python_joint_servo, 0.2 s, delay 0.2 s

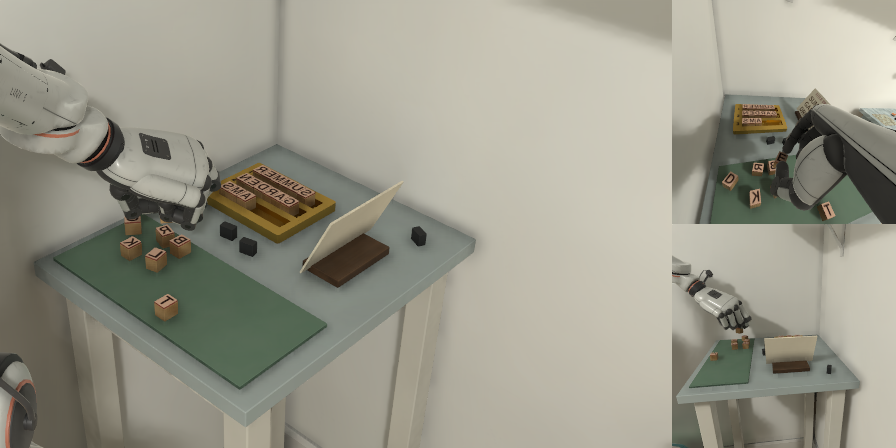R joints -28 -12 138 -71 42 112, 526 138 92, 28 24 -93, 74 -68 5, 6, tips 24 47 154, 25 86 156, 9 63 95, -14 59 85, -31 57 77. Torso joints 386. Camera -270 -539 769, 74 38 -55, 49 -87 6
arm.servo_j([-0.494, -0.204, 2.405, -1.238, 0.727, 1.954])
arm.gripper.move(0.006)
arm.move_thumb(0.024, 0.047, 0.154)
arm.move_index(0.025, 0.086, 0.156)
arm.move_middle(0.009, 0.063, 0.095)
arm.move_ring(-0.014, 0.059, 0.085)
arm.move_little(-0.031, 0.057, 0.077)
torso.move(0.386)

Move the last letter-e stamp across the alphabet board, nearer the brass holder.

arm.servo_j([-0.497, -0.075, 2.257, -1.272, 1.147, 2.087])
arm.gripper.move(0.000)
arm.move_thumb(0.025, 0.052, 0.152)
arm.move_index(0.025, 0.082, 0.155)
arm.move_middle(0.009, 0.064, 0.090)
arm.move_ring(-0.014, 0.060, 0.080)
arm.move_little(-0.031, 0.058, 0.074)
